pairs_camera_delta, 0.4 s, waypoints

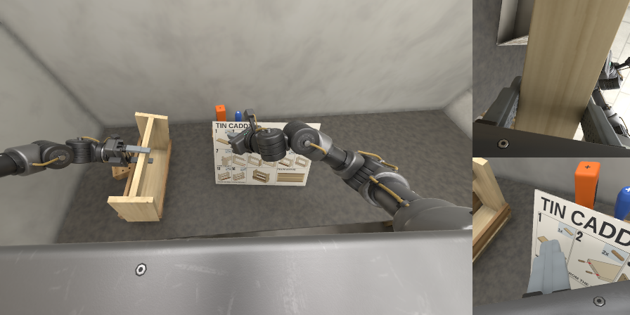R -19 -80 641, -55 -22 80, 74 -57 36, 0. L -325 -6 638, 96 8 26, 26 -53 -81, 60. Base. Camera 765, 0 -53 -85

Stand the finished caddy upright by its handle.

R: position x=+1 y=+0 z=+0 rotation rx=+0.2 ry=+0.5 rz=+0.1 | L: position x=-46 y=+6 z=+0 rotation rx=+1.0 ry=+12.2 rz=-7.7 grip=-10
